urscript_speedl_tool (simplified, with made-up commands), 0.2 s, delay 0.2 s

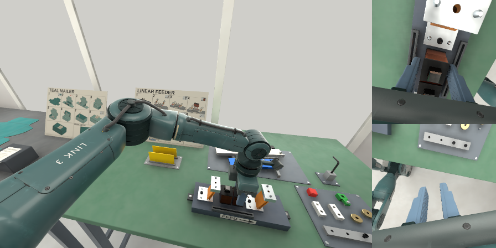R 458 280 121, -1 100 0, 97 1 24, 21. L 175 439 282, 2 100 1, -19 1 -98, 45. Base. Head 11 31. Camera 512, 0 52 86, 100 0 0

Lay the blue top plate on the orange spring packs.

right: speedl(in_tool([0.169, -0.022, 0.006, 0.00, -0.01, -0.61]), a=5)
right: rq_move(107)
left: speedl(in_tool([-0.037, 0.007, -0.149, 0.01, 0.00, -0.09]), a=5)
left: rq_move(150)
set_base([0.000, 0.000, 0.00])
set_head([0.00, 0.00])
